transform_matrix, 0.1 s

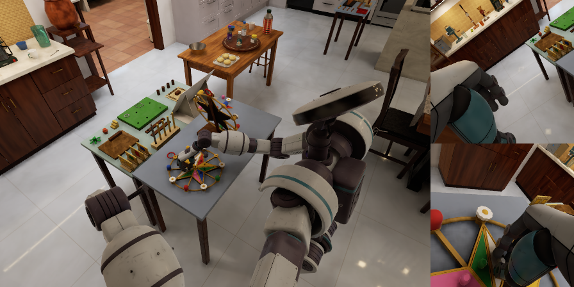R 724 15 836, 2 4 -100, 72 70 4, 7, tips 22 45 153, 34 72 155, 9 73 154. L 464 583 1333, 4 0 -100, -100 0 -4, 50, tips 21 -23 153, 34 -93 155, 9 -93 155. Base. Camera -61 690 2085, 44 -54 -71, -79 -62 -2
right matrix: -0.698 0.716 0.020 0.724 0.716 0.697 0.036 0.015 0.012 0.039 -0.999 0.836; gripper: 0.007; thumb: 0.022 0.045 0.153; index: 0.034 0.072 0.155; middle: 0.009 0.073 0.154
left matrix: 0.001 -0.999 0.036 0.464 -1.000 -0.001 0.003 0.583 -0.003 -0.036 -0.999 1.333; gripper: 0.050; thumb: 0.021 -0.023 0.153; index: 0.034 -0.093 0.155; middle: 0.009 -0.093 0.155
base: 0.000 0.000 0.000

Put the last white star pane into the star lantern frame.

right matrix: -0.698 0.716 0.020 0.724 0.716 0.697 0.036 0.015 0.012 0.040 -0.999 0.836; gripper: 0.018; thumb: 0.022 0.038 0.154; index: 0.034 0.077 0.155; middle: 0.009 0.077 0.155
left gripper: 0.051; thumb: 0.021 -0.022 0.153
